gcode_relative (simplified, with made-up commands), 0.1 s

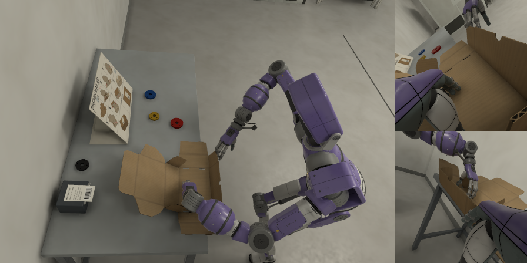R 366 -201 798, 7 27 -96, 70 68 24, 96, tips 15 -12 123, 21 106 124, 4 107 125, -12 107 122. L 559 58 796, 2 -2 -100, -2 100 -2, 96, tips 15 13 123, 21 -106 124, 4 -107 126, -13 -107 122. Base. Camera 684 690 2054, -11 -63 -77, -99 4 11

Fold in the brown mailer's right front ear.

T1 G91 G1 X16.2 Y1.9 Z5.2 A-0.2 B0.9 C0.2 S96.0
